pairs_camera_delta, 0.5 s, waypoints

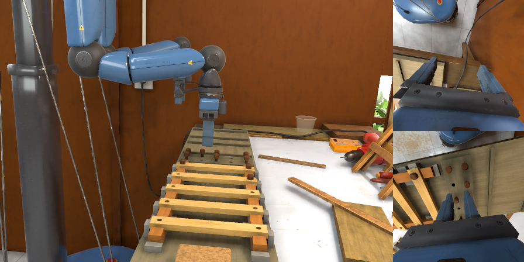R 33 27 949, -3 97 23, 9 -23 97, 25. L -71 -135 1445, -4 97 23, 9 -22 97, 94. Base. Camera 349, 4 -97 -24

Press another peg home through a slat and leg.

R: position x=-14 y=+8 z=+28 rotation rx=+0.3 ry=-0.1 rz=+0.4 grip=+1 | L: position x=+0 y=+0 z=+0 | base forward=+0 left=+0 turn_left=+0.0
